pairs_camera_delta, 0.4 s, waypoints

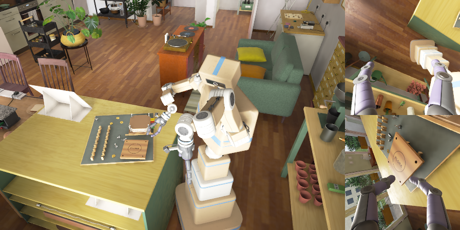R -153 132 1626, -64 76 11, 56 37 74, 32, tips 0 -24 146, 0 24 147. L 52 220 997, 2 78 63, -22 -61 76, 126, tips 0 75 146, 0 -74 147. Base. Camera 1241, -1 -78 -63

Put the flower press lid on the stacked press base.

R: position x=-8 y=+64 z=-2 rotation rx=+1.3 ry=+5.2 rz=-0.2 grip=+1 thumb thumb_x=+0 thumb_y=+0 thumb_z=+0 index index_x=+0 index_y=+1 index_z=+0 | L: position x=+0 y=+2 z=-1 rotation rx=+0.1 ry=+0.0 rz=-0.1 | base forward=+0 left=+0 turn_left=+0.0
